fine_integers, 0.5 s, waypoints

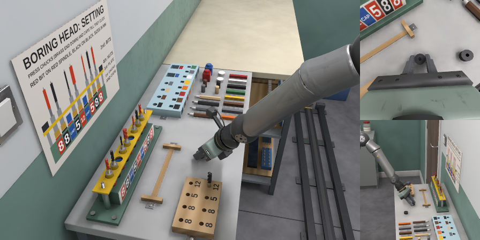R 638 -62 838, 56 -32 -77, -50 -87 0, 29. Base. Camera 526 683 1515, 19 -79 -59, -97 -22 -2
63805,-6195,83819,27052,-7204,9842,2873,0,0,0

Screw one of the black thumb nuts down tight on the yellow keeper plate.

66373,-7170,87175,27872,-5795,9645,98,0,4,1
